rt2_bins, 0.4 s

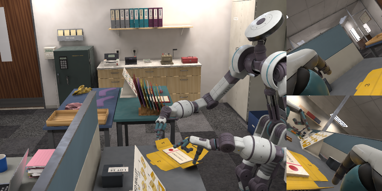R 723 -141 854, 35 53 -77, 43 64 64, 16, tips 21 32 153, 23 83 155, 8 54 93. L 668 253 914, 54 -28 -79, -70 37 -61, 85, tips 21 14 152, 22 -129 153, 9 -54 93. Base. Camera 1187 1667 1714, -19 -94 -28, -98 20 -3

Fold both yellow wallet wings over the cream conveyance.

0 128 128 128 128 128 128 221 128 128 128 128 128 128 128 128 128 132 141 106 125 122 138 73 128 128 128 128 128 128 128 128 128 128 128 128
